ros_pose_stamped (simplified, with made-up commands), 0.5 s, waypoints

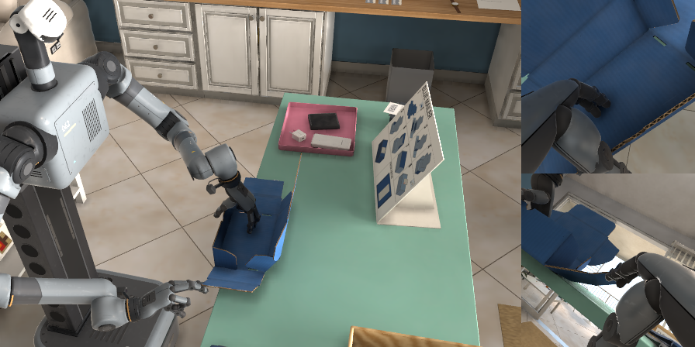R 490 -241 790, 74 35 -57, 51 26 82, 96, tips 17 -11 123, 29 103 125, 6 105 124, -13 41 67. L 523 51 816, -35 -4 -94, -93 -5 35, 89, tips 17 6 123, 29 -102 124, 6 -98 124, -13 -41 66. Base. Camera 913 -1076 1985, -20 74 -64, 97 25 -2
right_pose: {position: {x: 0.4901, y: -0.2408, z: 0.7901}, orientation: {x: 0.466, y: 0.754, z: 0.388, w: 0.252}}
right_gripper: {position: 0.0960}
right_thumb: {thumb_x: 0.0168, thumb_y: -0.0109, thumb_z: 0.1225}
right_index: {index_x: 0.0287, index_y: 0.1026, index_z: 0.1247}
right_middle: {middle_x: 0.0056, middle_y: 0.1046, middle_z: 0.1243}
right_ring: {ring_x: -0.0131, ring_y: 0.0406, ring_z: 0.0668}
left_pose: {position: {x: 0.5228, y: 0.0514, z: 0.8162}, orientation: {x: 0.716, y: -0.675, z: -0.117, w: 0.136}}
left_gripper: {position: 0.0893}
left_thumb: {thumb_x: 0.0167, thumb_y: 0.0062, thumb_z: 0.1233}
left_index: {index_x: 0.0286, index_y: -0.1017, index_z: 0.1239}
left_middle: {middle_x: 0.0056, middle_y: -0.0976, middle_z: 0.1245}
left_ring: {ring_x: -0.0131, ring_y: -0.0405, ring_z: 0.0663}
base: {forward: 0.0000, left: 0.0000, turn_left: 0.000}

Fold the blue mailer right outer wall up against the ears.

right_pose: {position: {x: 0.5102, y: -0.1903, z: 0.8626}, orientation: {x: 0.388, y: 0.824, z: 0.403, w: 0.090}}
right_thumb: {thumb_x: 0.0163, thumb_y: -0.0110, thumb_z: 0.1226}
right_index: {index_x: 0.0287, index_y: 0.1054, index_z: 0.1237}
right_middle: {middle_x: 0.0056, middle_y: 0.1050, middle_z: 0.1241}
left_pose: {position: {x: 0.5227, y: 0.0528, z: 0.7990}, orientation: {x: 0.711, y: -0.672, z: -0.136, w: 0.156}}
left_gripper: {position: 0.0814}
left_thumb: {thumb_x: 0.0172, thumb_y: -0.0024, thumb_z: 0.1248}
left_index: {index_x: 0.0288, index_y: -0.0983, index_z: 0.1249}
left_middle: {middle_x: 0.0056, middle_y: -0.0953, middle_z: 0.1248}
left_ring: {ring_x: -0.0132, ring_y: -0.0405, ring_z: 0.0655}
base: {forward: 0.0001, left: 0.0000, turn_left: 0.000}
